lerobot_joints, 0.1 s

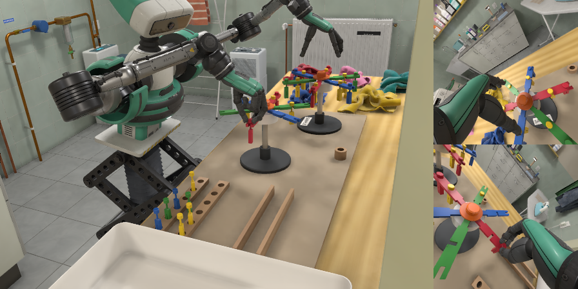R joints 141 64 -106 124 88 -71 45, 475 -170 205, 2 -3 -100, 96 29 1, 7, tips 14 36 124, 23 57 126, 6 59 125, -10 41 61, -21 40 55. L joints 117 59 -76 100 75 -92 48, 562 274 266, 0 -1 -100, -98 -18 0, 96, tips 15 12 123, 21 -106 124, 4 -106 125, -13 -107 122, -28 -104 102. Torso joints 192. Base. Camera 851 -1135 640, -40 80 -44, 91 42 -7
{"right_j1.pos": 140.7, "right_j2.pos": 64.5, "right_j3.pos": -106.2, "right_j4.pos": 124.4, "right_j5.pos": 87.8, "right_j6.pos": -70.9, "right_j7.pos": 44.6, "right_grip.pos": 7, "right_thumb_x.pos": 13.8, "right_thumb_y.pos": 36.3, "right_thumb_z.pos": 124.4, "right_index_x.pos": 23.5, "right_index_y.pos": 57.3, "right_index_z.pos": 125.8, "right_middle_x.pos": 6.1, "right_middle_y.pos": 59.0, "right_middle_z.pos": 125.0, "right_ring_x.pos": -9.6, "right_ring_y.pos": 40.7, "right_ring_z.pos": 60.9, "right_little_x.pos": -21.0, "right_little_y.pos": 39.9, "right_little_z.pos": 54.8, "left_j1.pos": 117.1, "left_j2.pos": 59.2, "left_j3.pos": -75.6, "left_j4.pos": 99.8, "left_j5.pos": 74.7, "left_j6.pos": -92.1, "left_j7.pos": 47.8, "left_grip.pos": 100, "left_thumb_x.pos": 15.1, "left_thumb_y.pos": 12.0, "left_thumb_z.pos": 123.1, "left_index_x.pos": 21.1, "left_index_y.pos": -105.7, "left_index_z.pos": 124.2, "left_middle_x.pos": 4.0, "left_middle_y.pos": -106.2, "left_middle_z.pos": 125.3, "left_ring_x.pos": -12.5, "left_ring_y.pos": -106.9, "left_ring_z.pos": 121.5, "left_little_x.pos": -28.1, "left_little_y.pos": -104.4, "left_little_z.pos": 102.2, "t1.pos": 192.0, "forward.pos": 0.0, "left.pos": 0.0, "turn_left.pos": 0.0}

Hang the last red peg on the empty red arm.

{"right_j1.pos": 140.7, "right_j2.pos": 64.5, "right_j3.pos": -106.2, "right_j4.pos": 124.4, "right_j5.pos": 87.8, "right_j6.pos": -70.9, "right_j7.pos": 44.6, "right_grip.pos": 0, "right_thumb_x.pos": 14.3, "right_thumb_y.pos": 38.3, "right_thumb_z.pos": 123.9, "right_index_x.pos": 23.4, "right_index_y.pos": 55.9, "right_index_z.pos": 124.9, "right_middle_x.pos": 5.9, "right_middle_y.pos": 58.0, "right_middle_z.pos": 124.2, "right_ring_x.pos": -10.1, "right_ring_y.pos": 40.8, "right_ring_z.pos": 61.7, "right_little_x.pos": -20.6, "right_little_y.pos": 39.9, "right_little_z.pos": 54.6, "left_j1.pos": 117.1, "left_j2.pos": 59.2, "left_j3.pos": -75.6, "left_j4.pos": 99.8, "left_j5.pos": 74.7, "left_j6.pos": -92.1, "left_j7.pos": 47.8, "left_grip.pos": 100, "left_thumb_x.pos": 15.1, "left_thumb_y.pos": 12.0, "left_thumb_z.pos": 123.1, "left_index_x.pos": 21.1, "left_index_y.pos": -105.7, "left_index_z.pos": 124.2, "left_middle_x.pos": 4.0, "left_middle_y.pos": -106.2, "left_middle_z.pos": 125.3, "left_ring_x.pos": -12.5, "left_ring_y.pos": -106.9, "left_ring_z.pos": 121.5, "left_little_x.pos": -28.1, "left_little_y.pos": -104.4, "left_little_z.pos": 102.2, "t1.pos": 192.0, "forward.pos": 0.1, "left.pos": 0.1, "turn_left.pos": 0.0}
